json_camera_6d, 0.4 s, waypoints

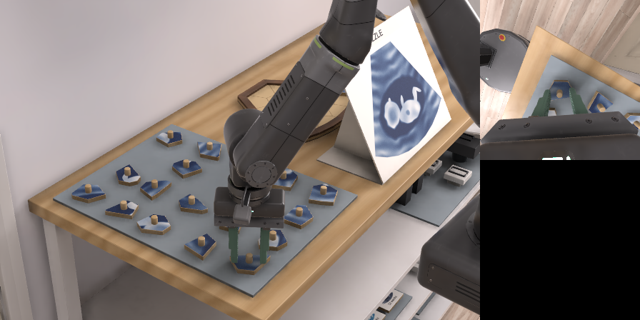R 15 157 1332, 0 84 54, -100 -3 4, 37. Base. Camera 874, 1 -85 -53
{"arm": {"position": [0.015, 0.157, 1.332], "rotation": [-0.052, 0.535, -0.843, -0.999, -0.031, 0.042], "gripper": 0.037}, "base": [0.000, 0.000, 0.000]}

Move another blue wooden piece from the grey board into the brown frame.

{"arm": {"position": [0.016, 0.157, 1.332], "rotation": [-0.052, 0.535, -0.844, -0.999, -0.032, 0.041], "gripper": 0.000}, "base": [0.000, 0.000, 0.000]}
